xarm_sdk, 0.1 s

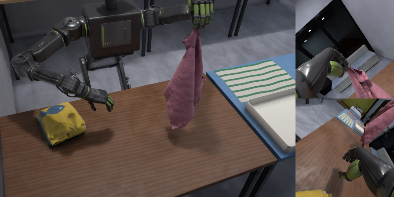R 456 -181 150, -6 9 -99, 5 99 9, 45, tips 15 17 125, 21 77 126, 4 77 125, -13 78 121, -27 79 109. L 584 164 588, 48 -10 -87, -85 18 -49, 0, tips 15 -43 122, 21 -56 125, 4 -55 124, -12 -52 121, -28 -54 110. Base. Camera 1448 -394 1138, -67 30 -68, 36 93 6
right.set_servo_cartesian([456.1, -181.4, 149.9, 174.9, -3.5, 177.3])
right.set_gripper_position(401)
right.move_thumb(15.0, 16.8, 124.6)
right.move_index(21.0, 77.0, 125.6)
right.move_middle(3.7, 77.1, 125.5)
right.move_ring(-12.6, 77.7, 121.4)
right.move_little(-27.2, 79.3, 109.3)
left.set_servo_cartesian([584.4, 164.3, 588.4, -150.5, 0.1, -102.1])
left.set_gripper_position(0)
left.move_thumb(15.2, -42.6, 122.3)
left.move_index(21.0, -56.5, 124.7)
left.move_middle(4.1, -55.4, 124.1)
left.move_ring(-12.2, -52.2, 121.2)
left.move_little(-27.8, -54.3, 109.6)
base.move(0.0, 0.0, 0.0)

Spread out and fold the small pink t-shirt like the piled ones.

right.set_servo_cartesian([456.7, -178.8, 152.9, 172.9, -6.1, 170.0])
right.set_gripper_position(395)
right.move_thumb(14.9, 16.5, 124.6)
right.move_index(21.1, 76.1, 125.6)
right.move_middle(3.7, 77.0, 125.5)
right.move_ring(-12.6, 76.8, 121.4)
right.move_little(-27.4, 79.9, 109.4)
left.set_servo_cartesian([585.5, 164.8, 589.4, -150.1, 0.5, -100.6])
left.move_thumb(16.2, -47.0, 120.1)
left.move_index(20.7, -52.0, 123.0)
left.move_middle(4.2, -54.3, 123.6)
left.move_ring(-12.2, -53.0, 121.3)
left.move_little(-27.7, -54.2, 109.6)
base.move(0.0, 0.1, 0.0)
